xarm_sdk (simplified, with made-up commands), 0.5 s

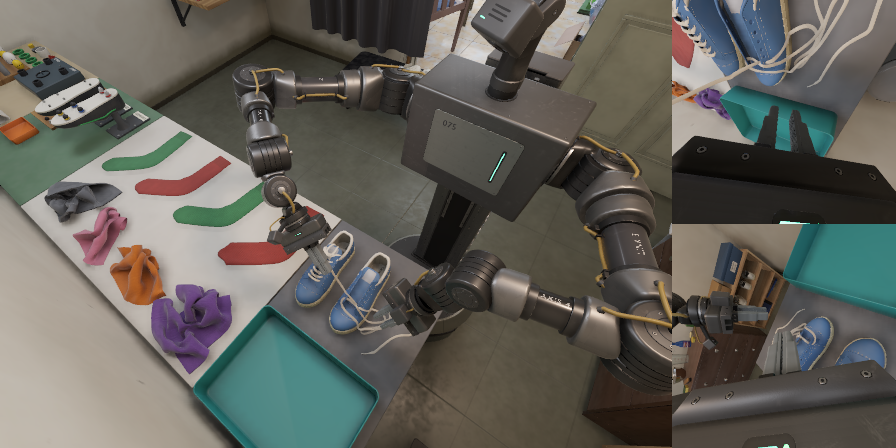R 551 -107 252, 15 74 -66, 64 -58 -50, 1. L 537 56 166, 37 -39 -85, 20 92 -34, 17. Base. Camera 767 148 920, -41 -39 -83, -65 76 -4
right.set_servo_cartesian([550.7, -107.2, 251.7, -142.5, -34.1, 24.9])
right.set_gripper_position(4)
left.set_servo_cartesian([537.4, 56.4, 166.3, -158.3, 24.5, 177.0])
left.set_gripper_position(131)
base.move(0.0, 0.0, 0.0)

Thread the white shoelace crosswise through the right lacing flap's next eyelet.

right.set_servo_cartesian([551.2, -107.8, 251.3, -142.5, -34.1, 24.9])
right.set_gripper_position(3)
left.set_servo_cartesian([508.3, -23.9, 205.0, -139.3, 40.4, 181.7])
